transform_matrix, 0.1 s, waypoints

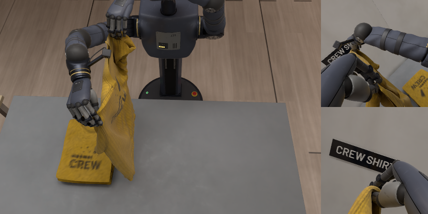R 742 -183 1438, 57 38 -73, 80 -7 59, 0, tips 16 39 125, 22 49 125, 8 49 126, -12 47 122, -28 49 109. L 385 -182 1438, 32 -17 -93, -88 31 -36, 0, tips 12 -44 123, 24 -52 126, 4 -56 125, -12 -49 122, -28 -50 109. Base. Camera 1087 54 2179, -48 -6 -88, -5 100 -4
right matrix: -0.171 0.801 0.574 0.742 0.923 -0.074 0.378 -0.183 0.345 0.594 -0.726 1.438; gripper: 0.000; thumb: 0.016 0.039 0.125; index: 0.022 0.049 0.125; middle: 0.008 0.049 0.126; ring: -0.012 0.047 0.122; little: -0.028 0.049 0.109
left matrix: -0.352 -0.878 0.325 0.385 -0.935 0.311 -0.172 -0.182 0.050 -0.364 -0.930 1.438; gripper: 0.000; thumb: 0.012 -0.044 0.123; index: 0.024 -0.052 0.126; middle: 0.004 -0.056 0.125; ring: -0.012 -0.049 0.122; little: -0.028 -0.050 0.109
base: 0.000 0.000 0.000

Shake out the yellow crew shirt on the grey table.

right matrix: -0.159 0.790 0.592 0.742 0.925 -0.090 0.368 -0.169 0.344 0.606 -0.717 1.390; thumb: 0.020 0.073 0.108; index: 0.018 0.030 0.117; middle: 0.005 0.039 0.120; little: -0.028 0.050 0.109
left matrix: -0.371 -0.869 0.327 0.385 -0.927 0.326 -0.184 -0.167 0.053 -0.371 -0.927 1.390; thumb: 0.019 -0.070 0.109; index: 0.019 -0.035 0.118; middle: 0.005 -0.049 0.122; ring: -0.013 -0.049 0.121
